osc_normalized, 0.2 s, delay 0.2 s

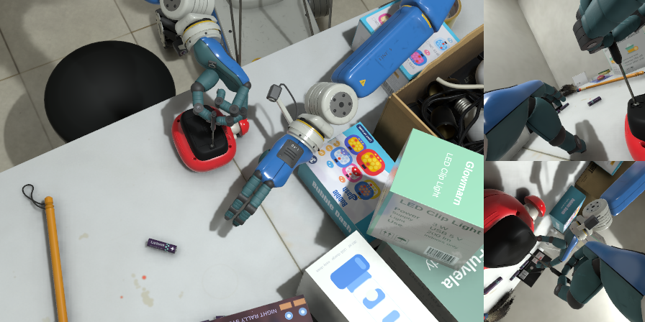R 527 -310 136, 83 -53 -16, 53 85 -2, 0, tips 18 36 107, 19 54 108, 7 44 66. L 635 -289 50, 21 -62 -76, -65 49 -58, 85, tips 15 3 124, 21 -97 125, 4 -97 125. Base. Camera 1125 -509 1289, -41 17 -90, 29 96 6

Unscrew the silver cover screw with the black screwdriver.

[0.000, 0.000, 0.000, 0.000, 0.000, 0.000, 1.00, 0.000, 0.000, 0.000, 0.000, 0.000, 0.000, 0.000, 0.000, 0.000, 0.000, 0.000, 0.000, 0.000, 0.000, 0.000, -0.77, 0.000, 0.000, 0.000, 0.000, 0.000, 0.000, 0.000, 0.000, 0.000, 0.000, 0.000, 0.000]
